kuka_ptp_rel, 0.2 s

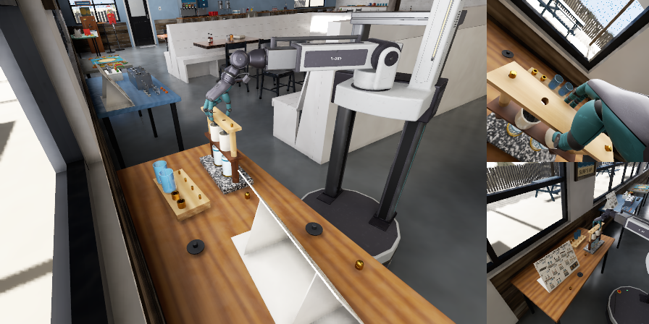R joints 38 92 95 13 -57 -23, 611 -378 285, -1 -2 -100, 95 -32 0, 58, tips 15 9 122, 24 82 123, 6 82 123, -7 28 64, -17 31 57. Torso joints 707. Base. Camera 1251 397 683, -60 -60 -53, -69 72 -4

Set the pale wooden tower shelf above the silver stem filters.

PTP_REL {A1 -0.06, A2 0.03, A3 0.1, A4 -0.04, A5 -0.02, A6 0.08}
GRIP(73.1)
SET_thumb({thumb_x 0.0, thumb_y -3.0, thumb_z -0.5})
SET_index({index_x 0.0, index_y 4.7, index_z 0.1})
SET_middle({middle_x 0.0, middle_y 5.5, middle_z 0.0})
SET_ring({ring_x -0.9, ring_y 1.0, ring_z 4.9})
SET_little({little_x -0.3, little_y 0.5, little_z 6.0})
